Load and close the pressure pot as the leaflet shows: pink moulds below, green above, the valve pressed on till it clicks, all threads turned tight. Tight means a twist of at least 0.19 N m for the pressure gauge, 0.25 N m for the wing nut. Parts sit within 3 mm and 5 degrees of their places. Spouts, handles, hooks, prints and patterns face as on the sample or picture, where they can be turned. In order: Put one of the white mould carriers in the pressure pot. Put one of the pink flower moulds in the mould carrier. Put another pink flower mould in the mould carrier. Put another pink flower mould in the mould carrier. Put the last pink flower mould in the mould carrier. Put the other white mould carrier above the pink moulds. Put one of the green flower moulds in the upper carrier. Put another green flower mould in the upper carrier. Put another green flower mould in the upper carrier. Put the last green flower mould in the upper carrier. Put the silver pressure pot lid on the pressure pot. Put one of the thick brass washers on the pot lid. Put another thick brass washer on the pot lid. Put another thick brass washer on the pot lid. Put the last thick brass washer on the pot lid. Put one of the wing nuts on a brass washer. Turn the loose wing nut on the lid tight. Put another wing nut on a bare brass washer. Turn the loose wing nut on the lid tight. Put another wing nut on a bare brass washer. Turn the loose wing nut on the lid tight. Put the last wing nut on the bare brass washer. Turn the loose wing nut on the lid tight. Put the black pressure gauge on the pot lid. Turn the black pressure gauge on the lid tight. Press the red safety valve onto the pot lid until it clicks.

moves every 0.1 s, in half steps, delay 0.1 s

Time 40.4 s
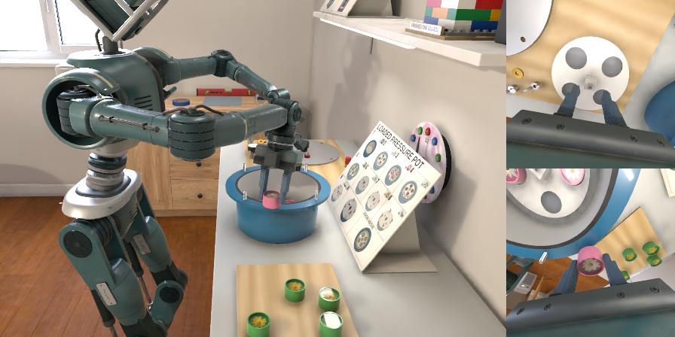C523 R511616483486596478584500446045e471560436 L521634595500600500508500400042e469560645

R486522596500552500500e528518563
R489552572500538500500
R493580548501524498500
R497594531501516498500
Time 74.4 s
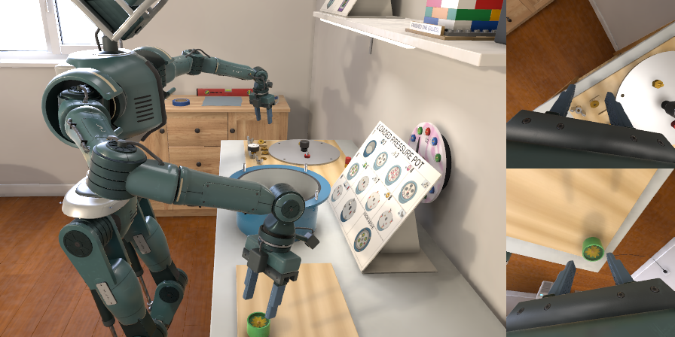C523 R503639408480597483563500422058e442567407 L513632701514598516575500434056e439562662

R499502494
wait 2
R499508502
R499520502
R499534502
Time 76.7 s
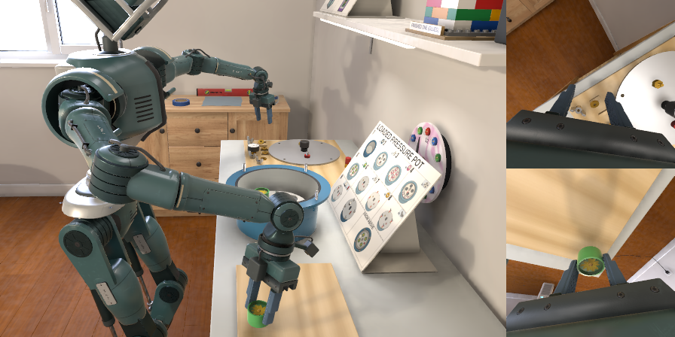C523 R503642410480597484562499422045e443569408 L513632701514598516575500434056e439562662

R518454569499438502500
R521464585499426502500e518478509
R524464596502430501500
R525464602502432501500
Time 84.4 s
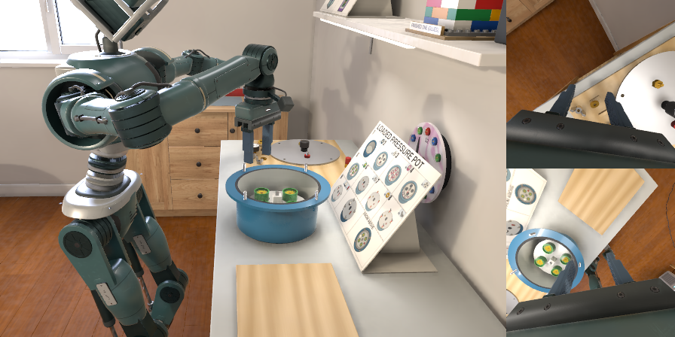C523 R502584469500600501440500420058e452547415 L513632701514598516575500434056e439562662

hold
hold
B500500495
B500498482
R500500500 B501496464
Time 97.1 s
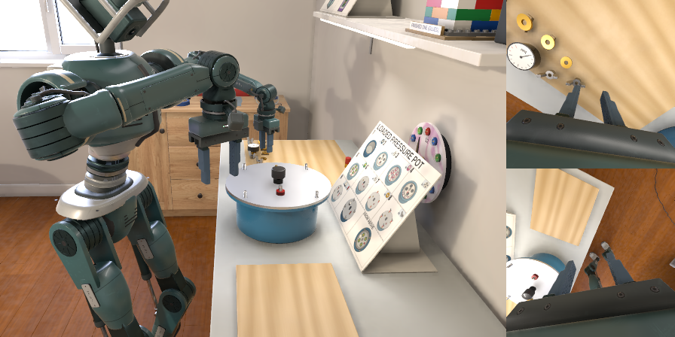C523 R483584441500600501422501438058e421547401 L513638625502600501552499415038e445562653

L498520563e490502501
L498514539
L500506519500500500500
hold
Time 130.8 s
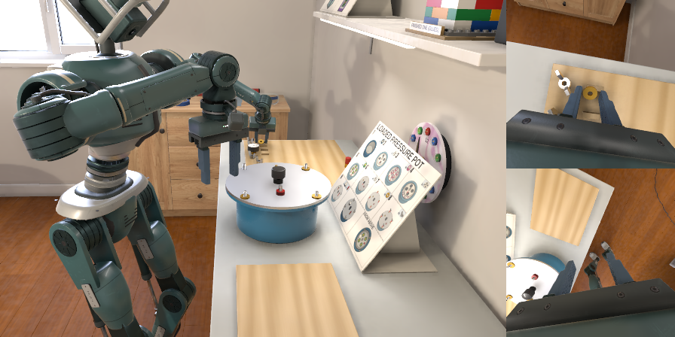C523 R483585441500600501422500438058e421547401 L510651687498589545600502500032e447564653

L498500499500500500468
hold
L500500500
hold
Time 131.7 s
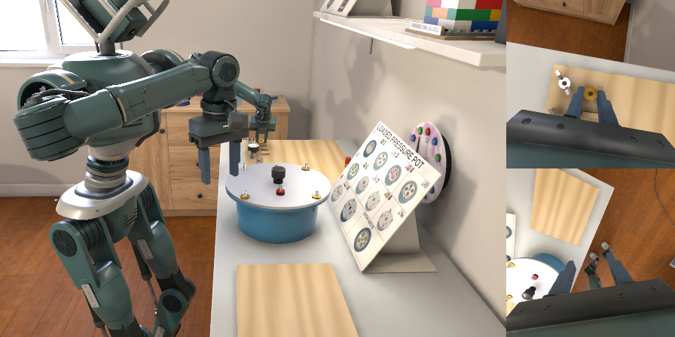C523 R483585441500600501422500438058e421547401 L510649687499589545600502500025e446564653

L496438455499504502500
L493446426494520506500e461504506
L491460404489536510500e459506504
L489470391489540510500
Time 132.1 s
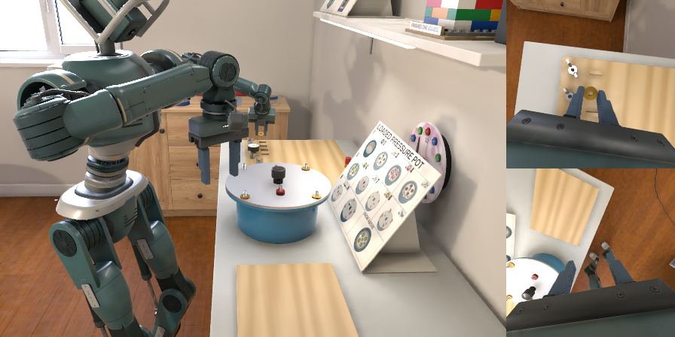C523 R483585441500600501422500438058e421547401 L509638675501590543599504490025e439564654

L487472387490536508500
L487474384490534508500
L487474384489534510500e500500500
L486474386491534511500e510504499
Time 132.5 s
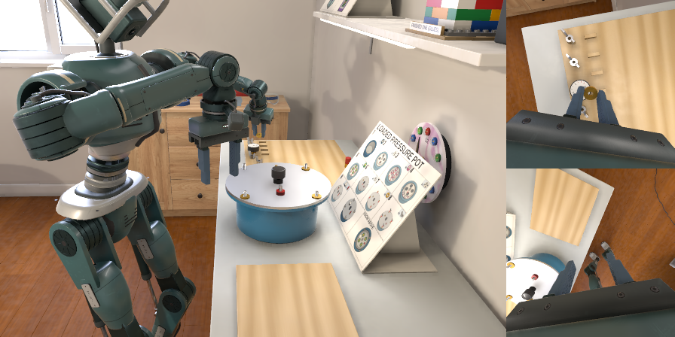C523 R483585441500600501422500438058e421547401 L506632652506593536593508464025e434563655

L487474384490534508500e514502500
L487474384490534508500e528500497
L487472384489534510500e538498496
L487472387491532511500e549500494
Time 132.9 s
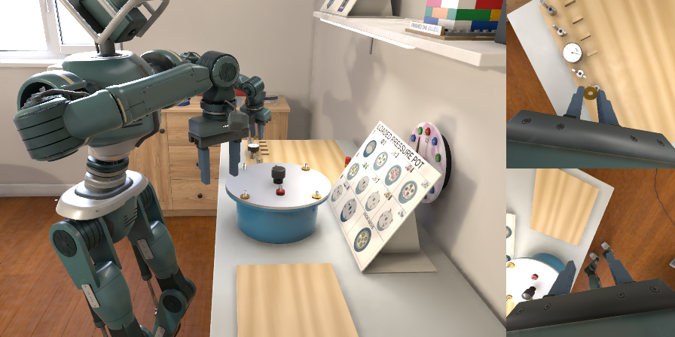C523 R483584441500600501422500438058e421547401 L504626628509596528581510442025e437564654

L486472386492532509500
L486472386490534508500
L486472386490534508500
L486472386490532508500
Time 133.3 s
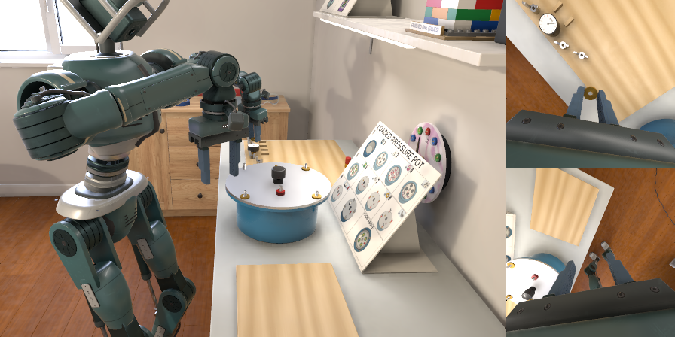C523 R483585441500600501422500438058e421547401 L501620603508598520563510423025e449563652

L486472386490532508500
L487472387490534508500
L486472386490534508500
L486472386490532508500
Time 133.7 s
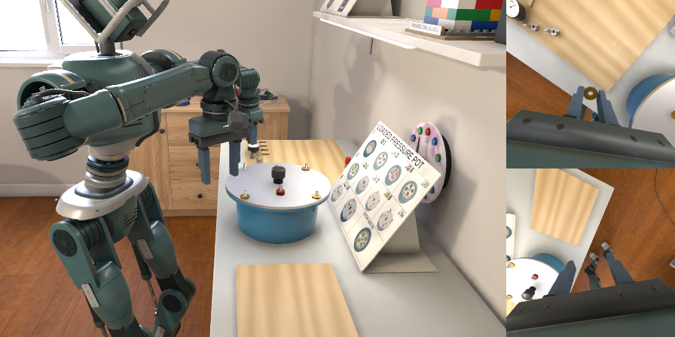C523 R483585441500600501422500438058e421547401 L498614579507599512542508409025e467560645

L484472388490532508500e587474428
L484472388490534508500e580470423
L487472391490532508500e572474418
L487478406492528509500e558480425
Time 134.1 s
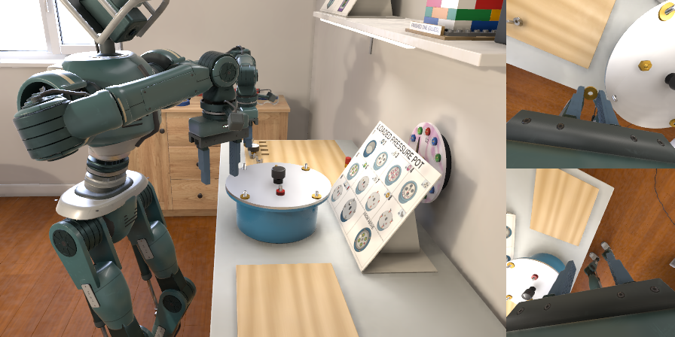C523 R483585441500600501422500438058e421547401 L495608555503600504518503402025e487555630

L488486426493524507500
L493500452495516504500
L496514476
L500514493
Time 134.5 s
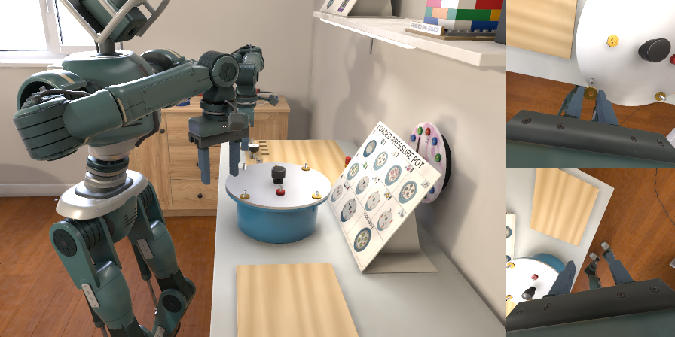C523 R483585441500600501422500438058e421547401 L493607541499600500503500400025e497553616

hold
hold
hold
L500510500
L499522502
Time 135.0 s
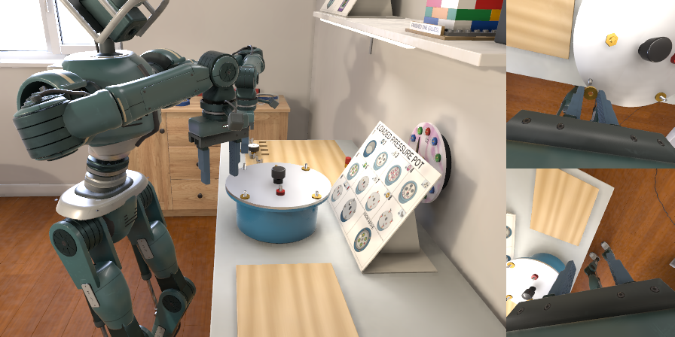C523 R483585441500600501422500438058e421547401 L493607541499600500503500400025e497553616

L499536502501500498500
L502542501499500497500
L500536500
L500524500
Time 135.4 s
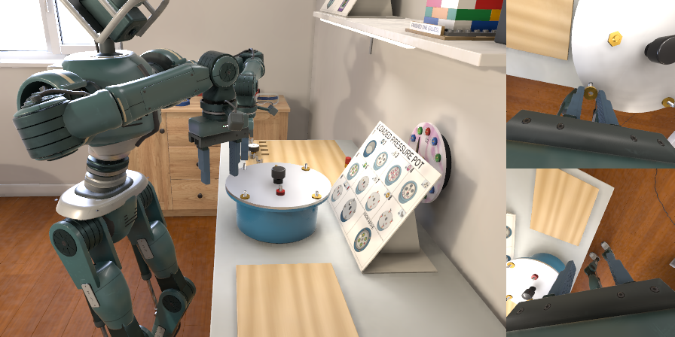C523 R483585441500600501422500438058e421547401 L493614541500600500503500400025e497556616

L500520500
L500520500
L500522500
L500520500
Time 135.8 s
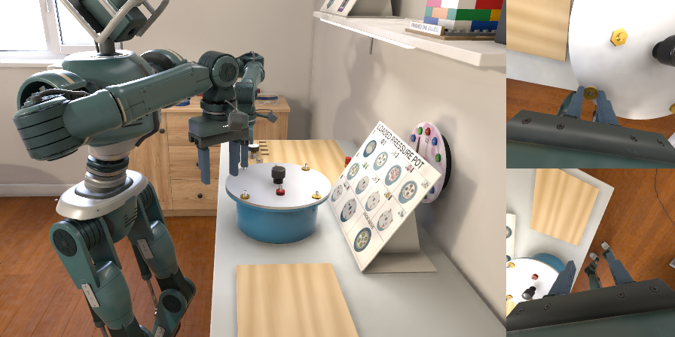C523 R483585441500600501422500438058e421547401 L493619541500600500504500400025e498558616

L500512500
hold
hold
hold
L500500500500500500513
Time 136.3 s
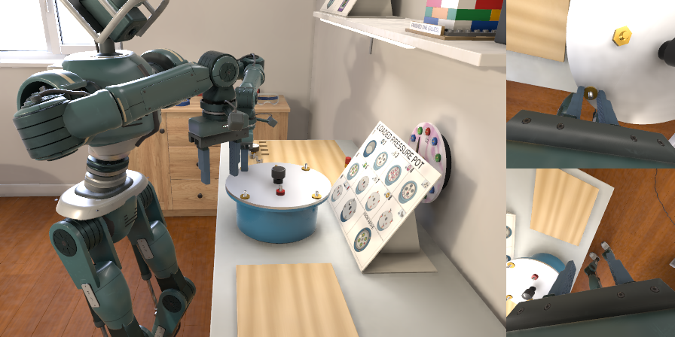C523 R483585441500600501422500438058e421547401 L493622541500600500504500400025e498559616

hold
hold
hold
hold
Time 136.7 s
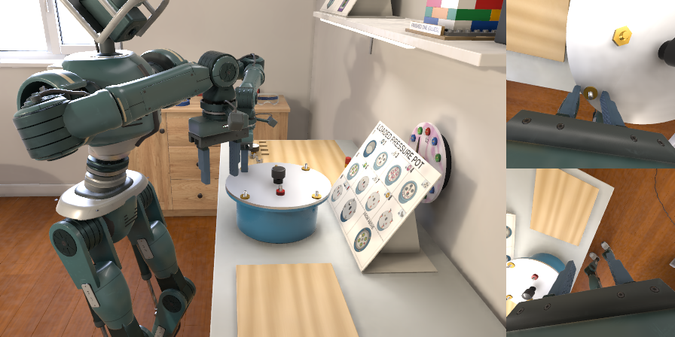C523 R483585441500600501422500438058e421547401 L493622541501600500504500400038e498559616

hold
L500488500
L501474503500500500494
L502460511500502500500
L504456524500506500500e483476527
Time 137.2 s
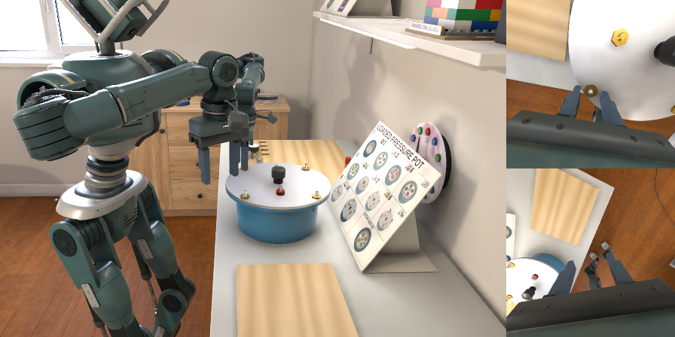C523 R483585441500600501422500438058e421547401 L493618542501600500503500400033e497559616

L508472546500514500500
L512494570500520500500
L515516588500528500500
L516530596500534500500
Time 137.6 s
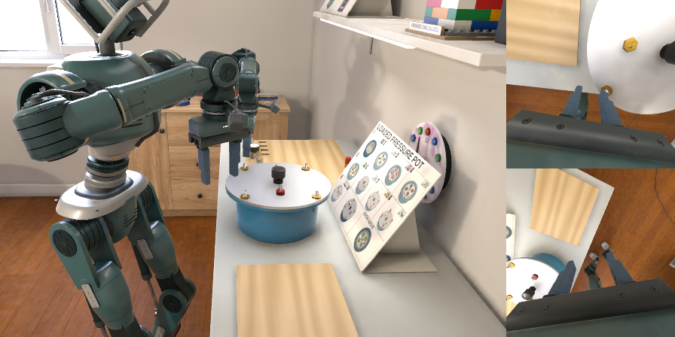C523 R483585441500600501422500438058e421547401 L495614553501600499492499400032e491556626

L517538599502536501500
L516538601502536501500
L516538601500534500500
L516538601500534500500
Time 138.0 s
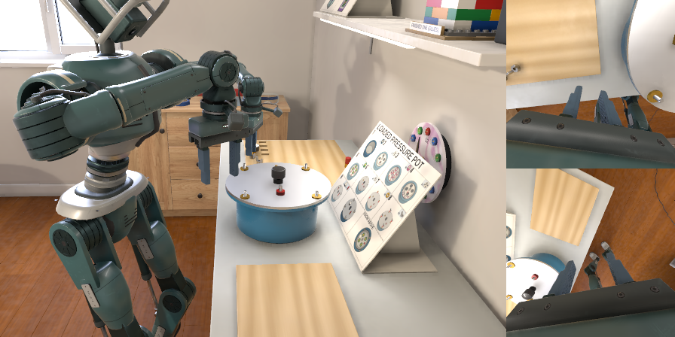C523 R483585441500600501422501438058e421547401 L498621574500600500467500406032e473561642

L516538601500534500500
L517538599500534500500
L517538599501534498500e431502522
L516538601501534498500e440504516
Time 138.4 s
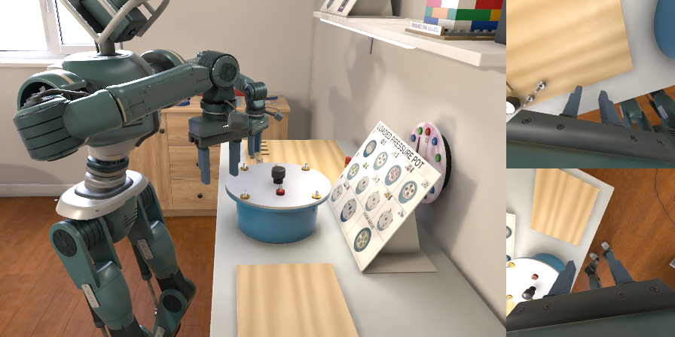C523 R483585441500600501422501438058e421547401 L502630595500600499445499416032e455562651

L516538601500534500500e447502511
L517538599500534500500e461500506
L514536592500532500500e472500503
L515530581500528500500
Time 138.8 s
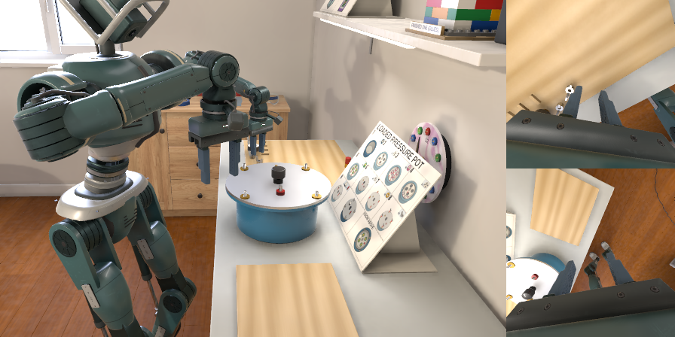C523 R483584441500600501422501438058e421547401 L505639619500600499425499434032e442562654

L510520559501520498500
L506514535503512499500
L504506517
L501502506500502500500
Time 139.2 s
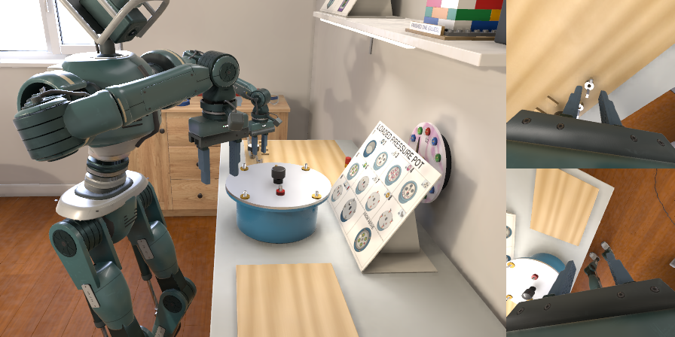C523 R483585441500600501422500438058e421547401 L507642628500600500419500442032e441562654

hold
hold
L500510500500502500500
L500522500500504500500
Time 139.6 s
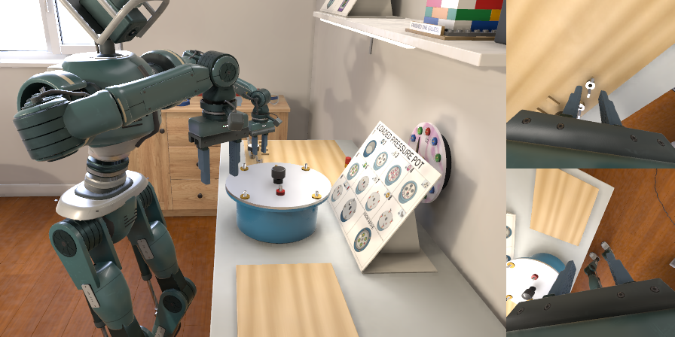C523 R483585441500600501422500438058e421547401 L507642628500600500418500442032e441562654

L500534500
L500540500
L500536500
L500526500
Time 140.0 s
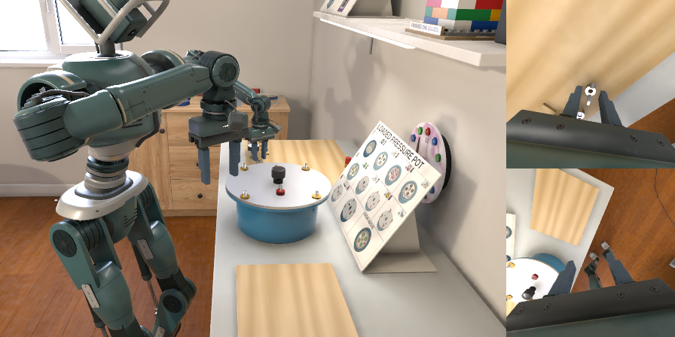C523 R483585441500600501422500438058e421547401 L507650628500600500417500444032e444562654

hold
L500504500
hold
L500500500500500500468
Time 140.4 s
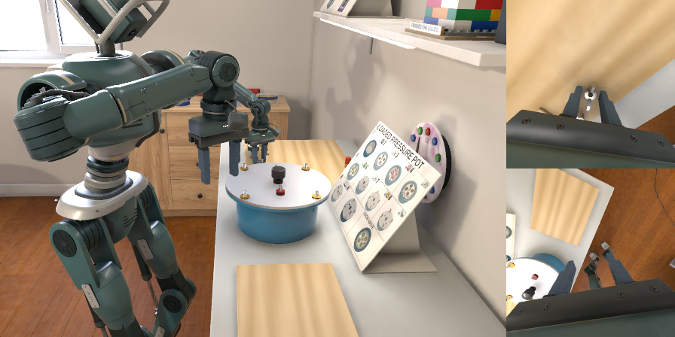C523 R483585441500600501422500438058e421547401 L507652628500600500417500444032e446562653

hold
hold
hold
hold
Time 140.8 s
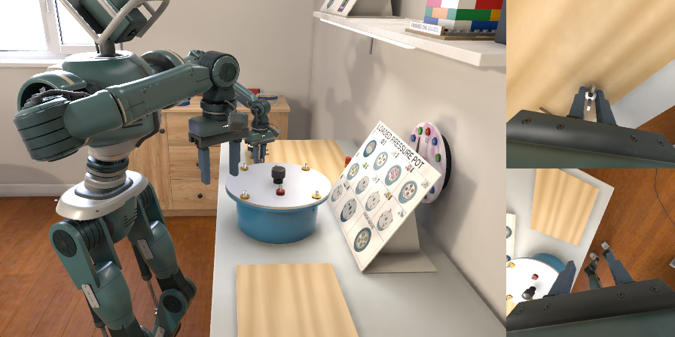C523 R483585441500600501422500438058e421547401 L507652628500600500417500444019e446562653

hold
L501486498
L502470494
L509448479
L516432460500502500500e502506497
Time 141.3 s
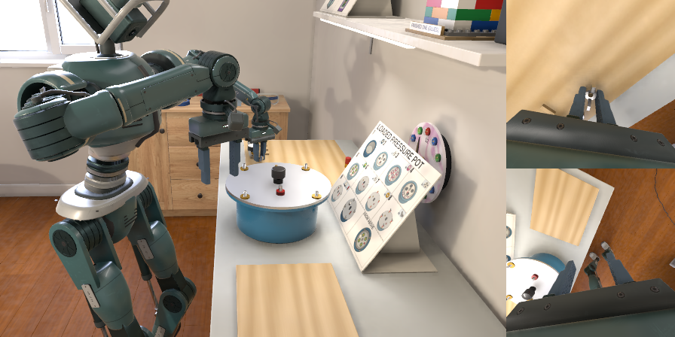C523 R483585441500600501422500438058e421547401 L507648627500600500418500443019e444561653

L526432434500508500500e529508492
L535444413500514500500e554506487
L538452403500514500500
L540454402500512500500
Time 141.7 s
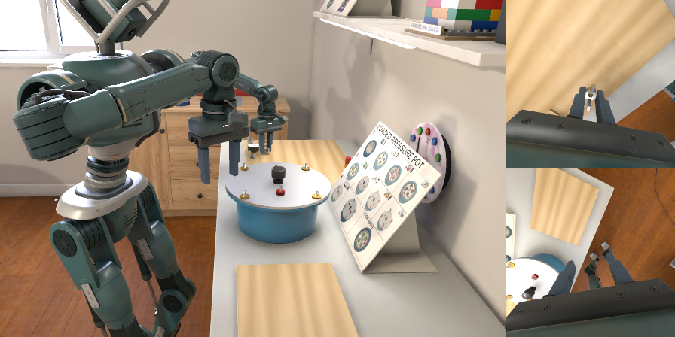C523 R483585441500600501422500438058e421547401 L513635612500600500414500449019e450562652

L538456401500512500500
L538456401500514500500
L538456401500512500500
L538456401500512500500
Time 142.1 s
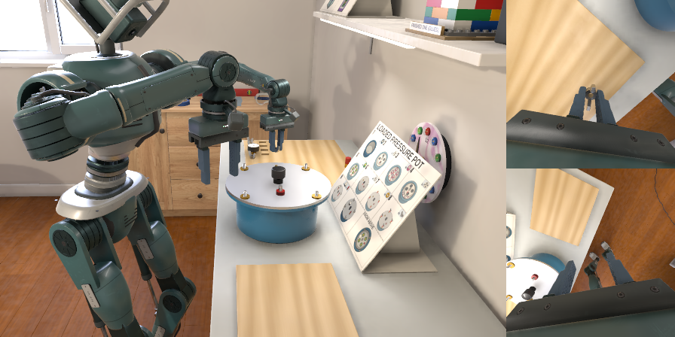C523 R483585441500600501422500438058e421547401 L521625591500600500409500458019e467562646

L538456401500512500500e578480438
L538454401498512499500
L540454402500512500500
L540456402500512500500
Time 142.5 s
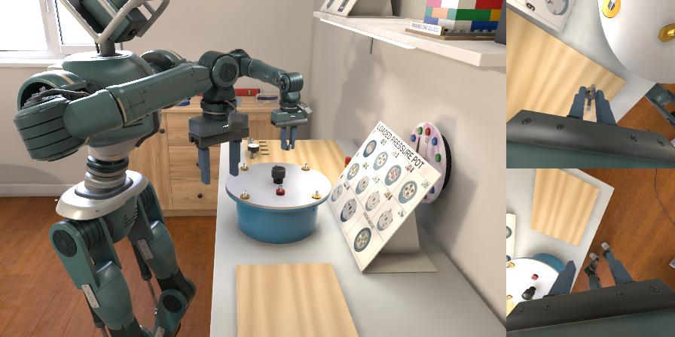C523 R483585441500600501422500438058e421547401 L529615571500600500406500465019e484558633

L537456402500512500500
L536456404498512499500
L532464418498512499500
L526474434498510499500
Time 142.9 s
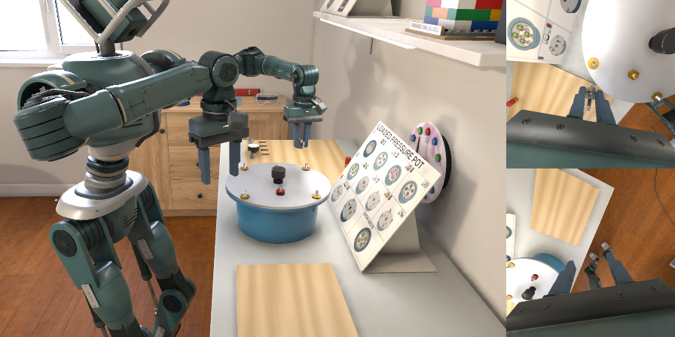C523 R483585441500600501422500438058e421547401 L537606550500600500403500474019e497554616

L517494459
L509508479
L503512495501500498500
hold
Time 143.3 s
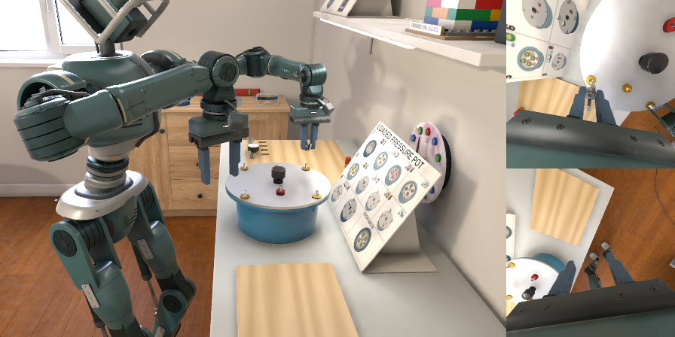C523 R483585441500600501422500438058e421547401 L541605542500600500403500477019e502553607

hold
hold
L497510501
L497520501499502502500
L499536502
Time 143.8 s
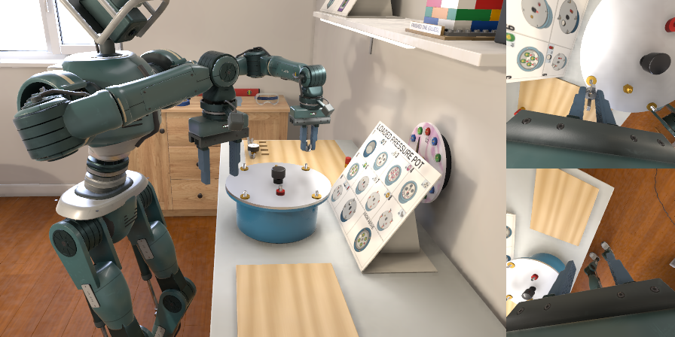C523 R483585441500600501422500438058e421547401 L540606542500600500403500477019e502554607

L499544502500502500500
L498540503500502500500
L497528501
L500520500
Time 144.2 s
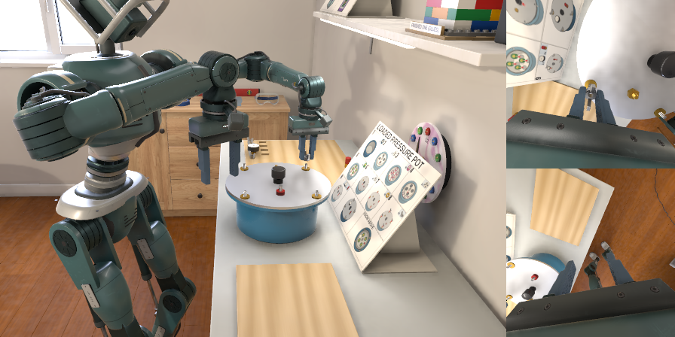C523 R483585441500600501422500438058e421547401 L540614543500600500402500479019e502557607

L501516498
L500518500
L500524500
hold
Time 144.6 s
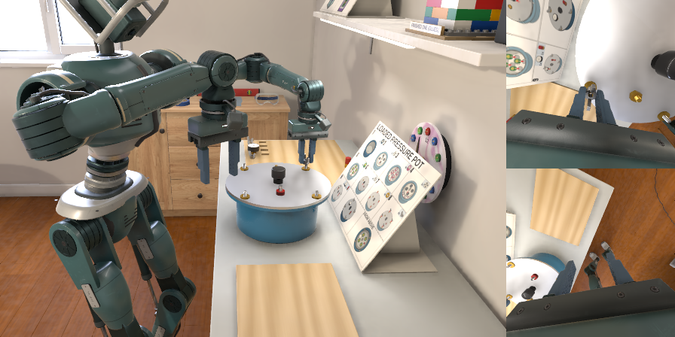C523 R482584441500600501422501438058e421547401 L540616543500600500402500479019e502558607

L500524500
hold
hold
L500510500
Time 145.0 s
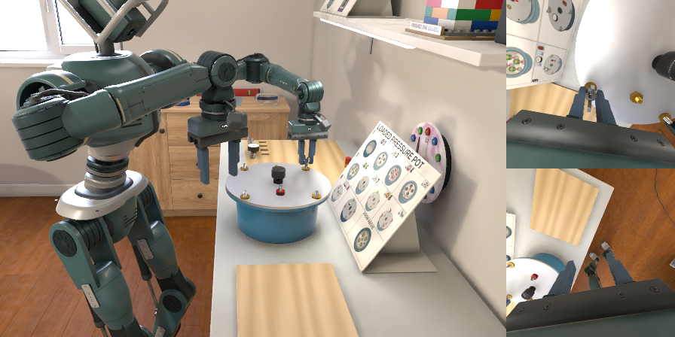C523 R482584441500600501422501438058e421547401 L540617543501600499402500479019e502558607

L500500500
L500482500e499488502
L502464501e498480503
L500452500e498474499
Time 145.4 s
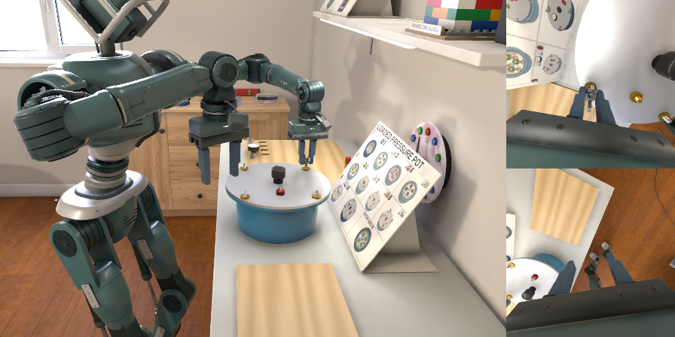C523 R483585441500600501422500438058e421547401 L540616543499600500402499479019e502558607

L500456500e498482499
L500464500
L500474500
L500486500
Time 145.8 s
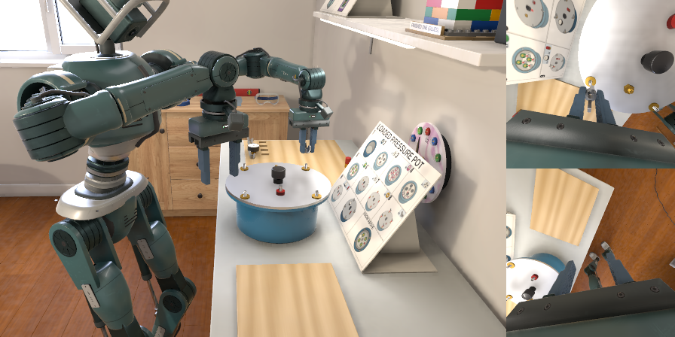C523 R483584441500600501422500438058e421547401 L540607543500600500402500479019e502554607

hold
hold
hold
L500510500502504501500
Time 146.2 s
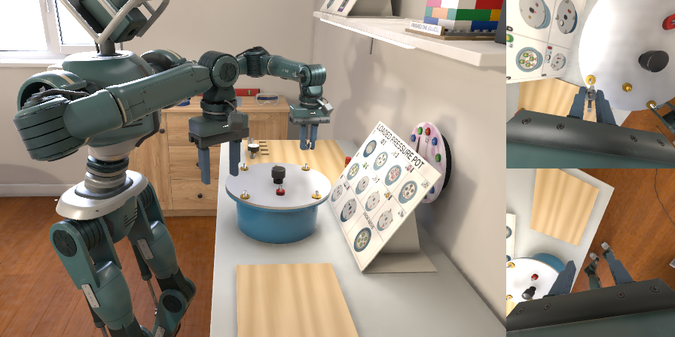C523 R483585441500600501422500438058e421547401 L540605543500600500402500479019e502553607

L500522500503506499500
L500538500504510500500
L500548500504510500500
L502546501504508500500
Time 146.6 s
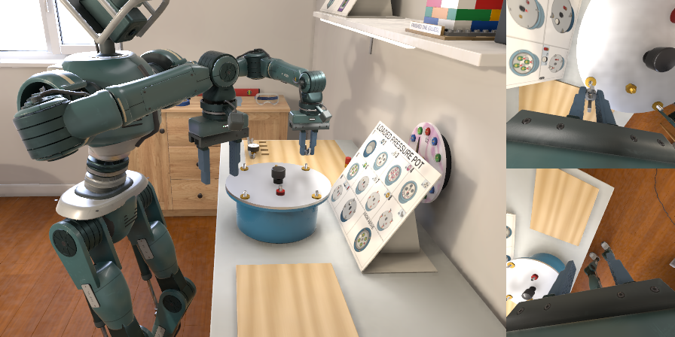C523 R483585441500600501422500438058e421547401 L540611543499600502401499484019e502554606

L500534500
L500522500500500500500
L500516500
L500516500
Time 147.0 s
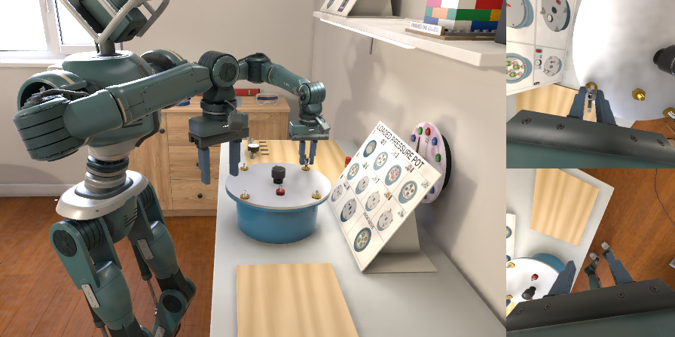C523 R483585441500600501422500438058e421547401 L540617543499600503401500486019e503557605

L500518500
L500512500
hold
hold
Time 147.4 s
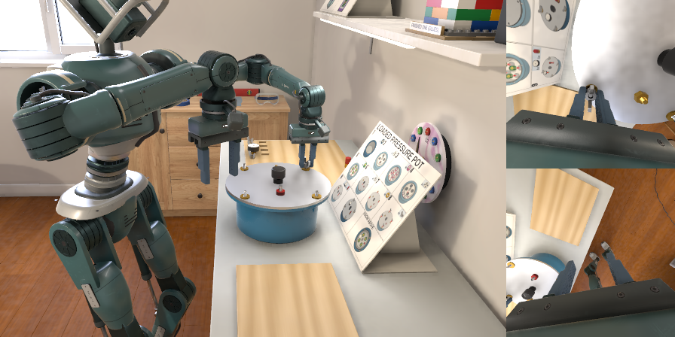C523 R483584441500600501422501438058e421547401 L540620543499600503401500486019e503559605

L500506500499524502500
L500506500499546502500
L500506500501556503500
L499506502500558504500
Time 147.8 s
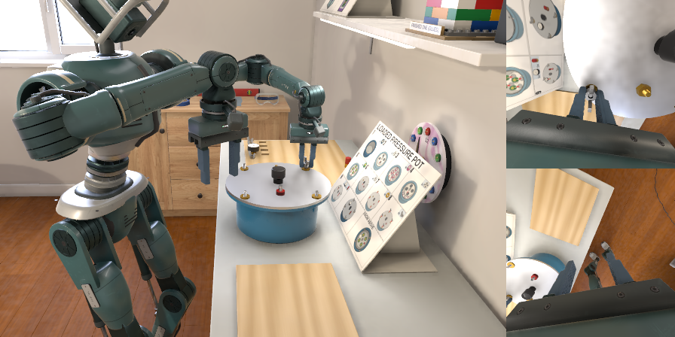C523 R483585441500600501422500438058e421547401 L540620543500600503400500507019e503559605

L499506502500560504500
L499506502500556504527e499498502
L499506502501536503500
hold
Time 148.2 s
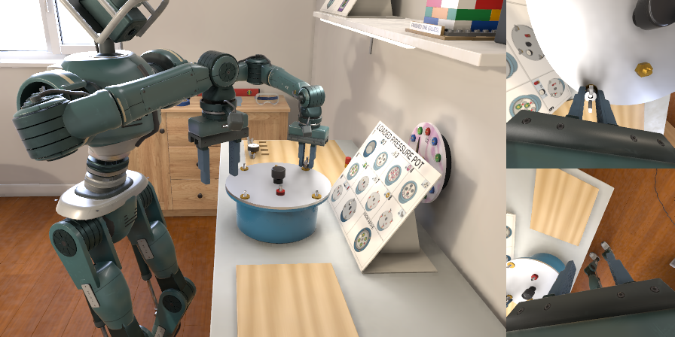C523 R483584441500600501422501438058e421547401 L540620543499600503411498545025e503559605

hold
hold
hold
L501498498
L508484495496500500500
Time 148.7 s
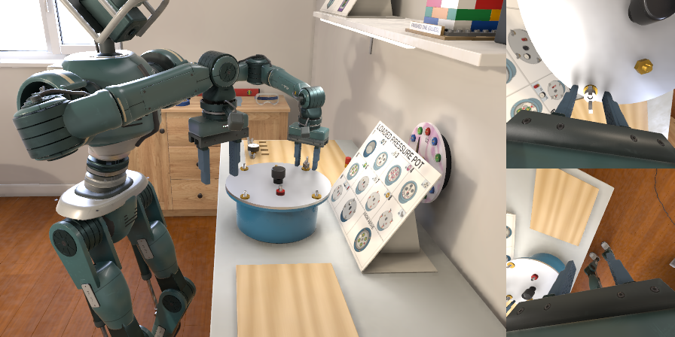C523 R483585441500600501422500438058e421547401 L540620543499600503412498547046e503559605

L515470495492498497500
L527476510494490498500
L537492524498482499500
L542500515500478500500
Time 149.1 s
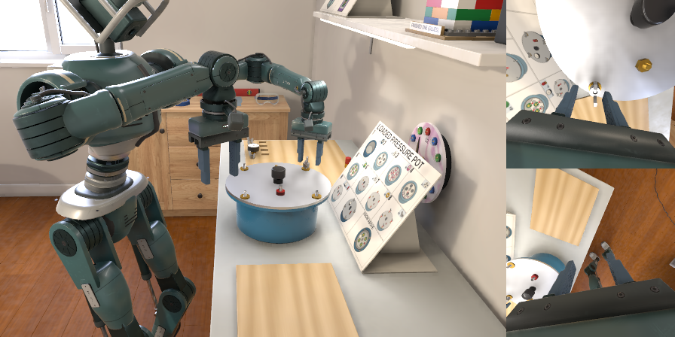C523 R483584441500600501422500438058e421547401 L543616543500600500411500545046e503558606

L540502497500478500500
L531500477501478498500
L518500461501476498500
L497500457499476497500
